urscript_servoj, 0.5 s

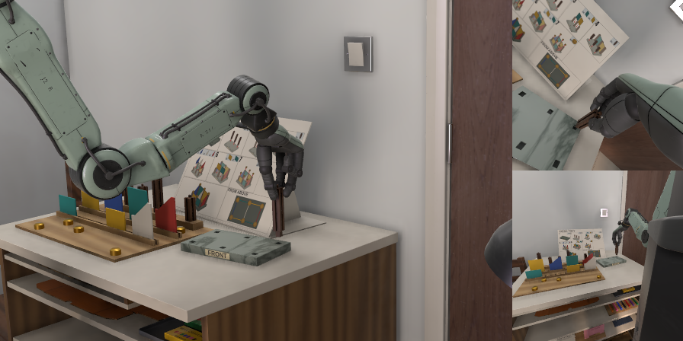R joints -24 20 96 15 -82 -24, 601 310 143, 1 -1 -100, 63 77 0, 14, tips 20 39 148, 31 72 150, 8 72 150, -14 52 67. Torso joints 731. Base. Camera 451 -1491 581, 6 98 -21, 100 -6 -4
servoj([-0.4206, 0.3527, 1.6750, 0.2668, -1.4356, -0.4210])
rq_move(223)
set_thumb([0.020, 0.039, 0.148])
set_index([0.031, 0.072, 0.150])
set_middle([0.008, 0.072, 0.150])
set_ring([-0.014, 0.052, 0.067])
set_torso([0.731])
set_base([0.000, 0.000, 0.0000])

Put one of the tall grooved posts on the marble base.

servoj([-0.4304, 0.3356, 1.6877, 0.2350, -1.4145, -0.3690])
rq_move(254)
set_thumb([0.021, 0.050, 0.145])
set_index([0.030, 0.065, 0.148])
set_middle([0.008, 0.066, 0.148])
set_ring([-0.014, 0.051, 0.068])
set_base([0.000, 0.000, -0.0001])
